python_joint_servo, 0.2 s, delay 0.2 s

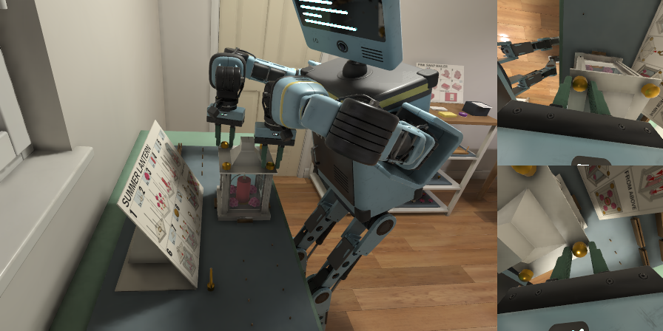R joints 121 25 -90 102 -79 92 -166, 449 -74 1075, 0 0 -100, 89 -45 0, 32. L joints 133 28 -98 123 109 -82 165, 346 78 1075, 0 0 -100, 96 -29 0, 31. Torso joints 462. Base. Camera 668 771 1514, -30 -81 -51, -95 30 8
right.servo_j([2.114, 0.440, -1.574, 1.780, -1.375, 1.613, -2.897])
right.gripper.move(0.032)
left.servo_j([2.316, 0.493, -1.714, 2.145, 1.904, -1.427, 2.878])
left.gripper.move(0.031)
torso.move(0.462)
base.move(0.000, 0.000, 0.000)

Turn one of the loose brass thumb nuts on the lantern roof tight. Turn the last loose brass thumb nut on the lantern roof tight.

right.servo_j([2.121, 0.440, -1.582, 1.779, -1.371, 1.606, -2.692])
right.gripper.move(0.015)
left.servo_j([2.291, 0.499, -1.689, 2.145, 1.891, -1.450, 2.681])
left.gripper.move(0.015)
